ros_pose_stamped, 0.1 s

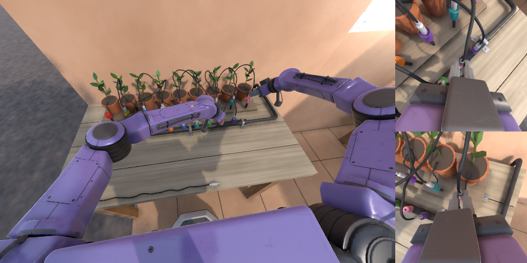R 697 -411 133, 57 30 -76, 46 -89 0, 12. L 585 -207 101, 38 -52 -77, -81 -59 0, 12. Base. Camera 121 -11 659, 57 -9 -82, -15 -99 0
right_pose: {position: {x: 0.6967, y: -0.4110, z: 0.1332}, orientation: {x: -0.912, y: -0.225, z: -0.333, w: 0.083}}
right_gripper: {position: 0.0120}
left_pose: {position: {x: 0.5850, y: -0.2066, z: 0.1010}, orientation: {x: 0.838, y: -0.426, z: 0.304, w: 0.156}}
left_gripper: {position: 0.0120}
base: {forward: 0.0000, left: 0.0000, turn_left: 0.000}

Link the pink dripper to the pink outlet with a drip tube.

right_pose: {position: {x: 0.6959, y: -0.4111, z: 0.1279}, orientation: {x: -0.912, y: -0.225, z: -0.333, w: 0.083}}
right_gripper: {position: 0.0001}
left_pose: {position: {x: 0.5852, y: -0.2068, z: 0.0953}, orientation: {x: 0.838, y: -0.426, z: 0.304, w: 0.156}}
left_gripper: {position: 0.0001}
